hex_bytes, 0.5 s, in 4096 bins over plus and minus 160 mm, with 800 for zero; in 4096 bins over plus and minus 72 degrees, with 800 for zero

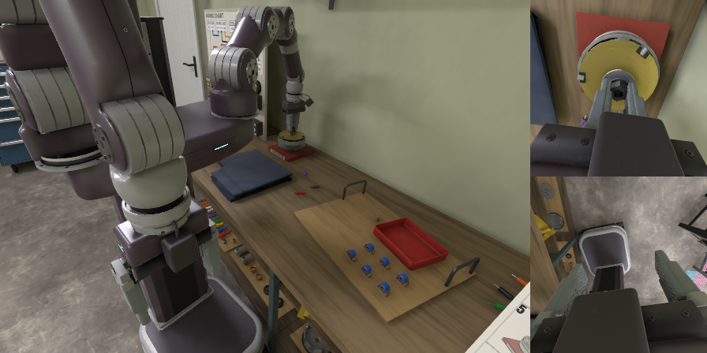R -117 319 238, 0 100 0, -72 0 -70, 94. L 126 430 1155, 0 100 0, 87 0 50, 21. Base. Camera 555, 0 51 86, 100 -1 0

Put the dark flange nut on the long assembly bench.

8018058018008008000007FF7FC7FA7FC800195FFF800800800
